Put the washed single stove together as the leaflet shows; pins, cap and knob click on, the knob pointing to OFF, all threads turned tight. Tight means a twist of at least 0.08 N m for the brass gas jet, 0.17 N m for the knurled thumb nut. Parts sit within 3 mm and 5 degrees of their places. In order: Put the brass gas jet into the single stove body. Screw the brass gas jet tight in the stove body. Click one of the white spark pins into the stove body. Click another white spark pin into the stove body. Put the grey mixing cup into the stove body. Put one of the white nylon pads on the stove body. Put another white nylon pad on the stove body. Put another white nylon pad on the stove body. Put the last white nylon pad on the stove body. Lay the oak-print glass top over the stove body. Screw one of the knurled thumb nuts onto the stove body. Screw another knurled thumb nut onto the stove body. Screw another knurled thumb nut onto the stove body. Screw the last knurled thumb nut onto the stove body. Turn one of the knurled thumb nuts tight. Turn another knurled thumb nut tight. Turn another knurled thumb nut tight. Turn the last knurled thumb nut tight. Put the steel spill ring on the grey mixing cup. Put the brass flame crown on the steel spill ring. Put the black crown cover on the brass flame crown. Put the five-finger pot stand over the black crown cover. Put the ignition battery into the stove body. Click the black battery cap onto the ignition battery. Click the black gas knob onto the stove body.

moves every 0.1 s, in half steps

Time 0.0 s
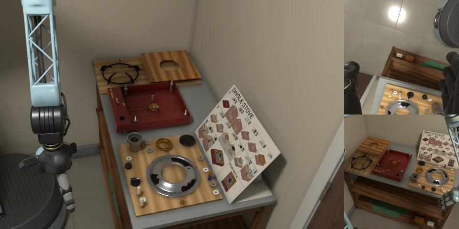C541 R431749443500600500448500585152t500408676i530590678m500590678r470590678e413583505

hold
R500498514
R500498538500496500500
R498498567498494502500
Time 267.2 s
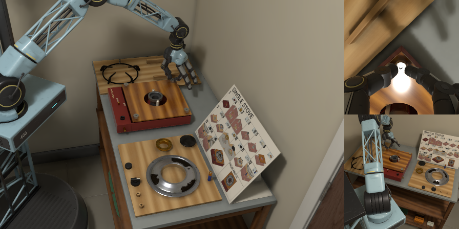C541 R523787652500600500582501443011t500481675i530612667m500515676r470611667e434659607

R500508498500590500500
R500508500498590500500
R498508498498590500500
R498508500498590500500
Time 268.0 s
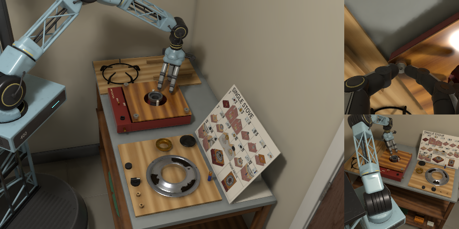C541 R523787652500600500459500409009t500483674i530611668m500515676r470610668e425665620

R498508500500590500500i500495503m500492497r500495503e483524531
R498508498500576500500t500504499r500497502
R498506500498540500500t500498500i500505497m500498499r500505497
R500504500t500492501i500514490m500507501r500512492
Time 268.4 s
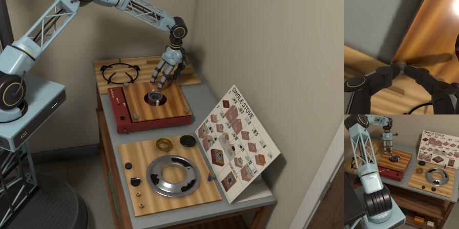C541 R523787652500600500424500436007t500485674i530610668m500515676r470610668e421669625

R500504500500500502500t500488502i500516489m500510502r500514490
Rt500488502i500512490m500511502r500512491
Rt500493501m500506501r500508494
Rm500502501
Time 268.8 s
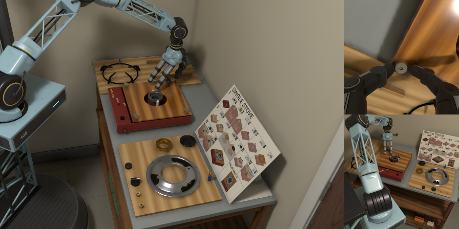C541 R523788652499600500424499435028t500473676i530624657m500525678r470625657e422669625

Rt500499500
hold
R500500498
hold
R500500498
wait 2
R500500498500462498500
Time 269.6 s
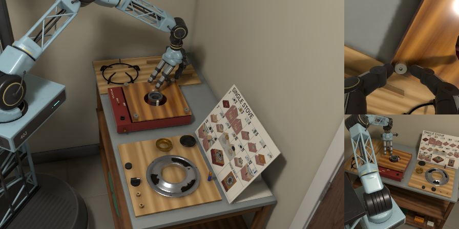C541 R523788651499600500424499435029t500473676i530625657m500525678r470623658e422669624

R500500498500424498500
R500498500500410500500
R500498500500410500500
R500498500500410500500
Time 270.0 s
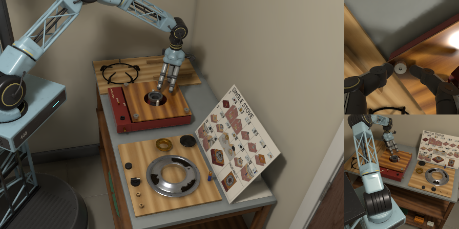C541 R523788651500600500477500403029t500473676i530625657m500525678r470623658e425665619

R500498500500410500500e515486477
R500498500500412500500
R500500500500410500500
R502498498500410500500
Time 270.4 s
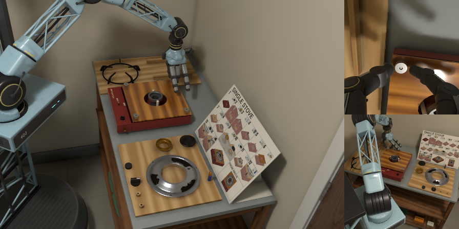C541 R523788652500600499544499410029t500473676i530625657m500525678r470623658e429662614

R500498500500408500500
R498500502500408500500
R500500500500408502500
R502498498500408502500
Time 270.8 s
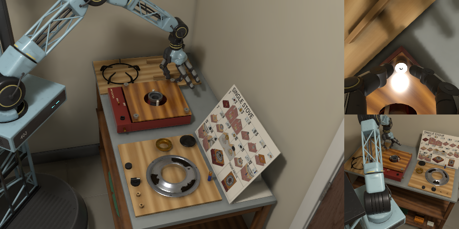C541 R523788652500600499592500460029t500473676i530625657m500525678r470623658e434659607

R500498500500408500500e518492473
R498500500500406500500
R498500500500406500500
R502500498500408502500
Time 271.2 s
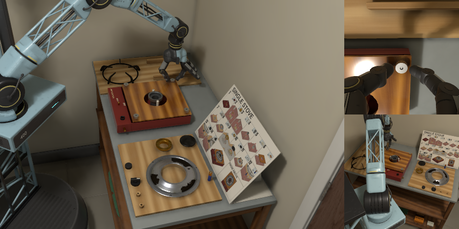C541 R523788652500600499595500530029t500473676i530625657m500525678r470623658e439658600

R500498500500408502500
R500500500500408500500
R500500498500408500500
R498500498500408500500e518500473
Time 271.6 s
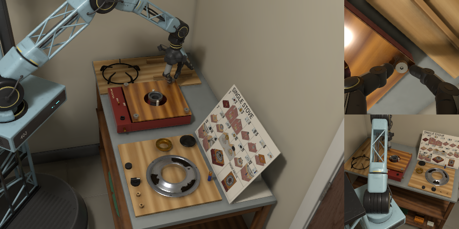C541 R523788652500600499552500585029t500473676i530625657m500525678r470623658e444657593

R500500500500408500500
R498498502500408500500
R500498498500408500500
R500500498500406500500
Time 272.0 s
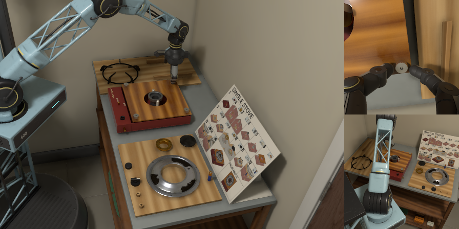C541 R523788652501600500484500599029t500473676i530625657m500525678r470623658e448658586

R500500500500406502500
R500502500500408502500
R500502498500408500500
R498502498500408500500e517508477
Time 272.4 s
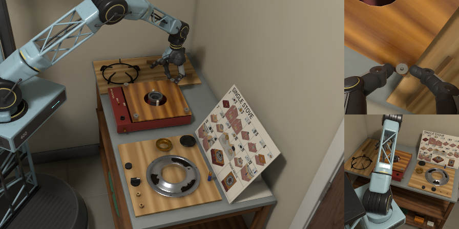C541 R522788652500600500423500564029t500473676i530625657m500525678r470623658e454660579

R500500498500410500500m500499500
R500500500500430500500t500504500m500495500
R500500498500462500500m500494500
R498500500500512500500t500505500m500494500
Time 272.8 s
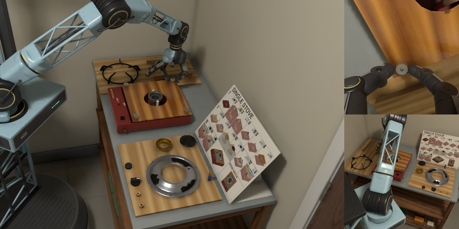C541 R522788652500600500402500518023t500475676i530625657m500522679r470623658e457662575

R500500500500560500500t500504500m500500499
R500500500500586500500t500504500
R500500500500594500500t500502499i500499501m500492497r500501499
R500500500500596500500t500505498i500496504m500485496r500498502
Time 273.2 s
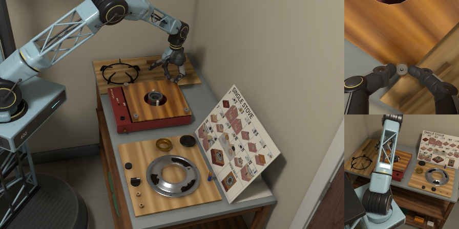C541 R522788652500600500427500568020t500478676i530625657m500521678r470623658e453660580

R500500500500594500500t500509496i500493506m500479493r500493505
R502500500500594500500i500493506m500482494r500491507
R502500498500594500500t500505498i500492506m500489497r500493506
R502500498500594498500t500502499i500492506m500493498r500499500
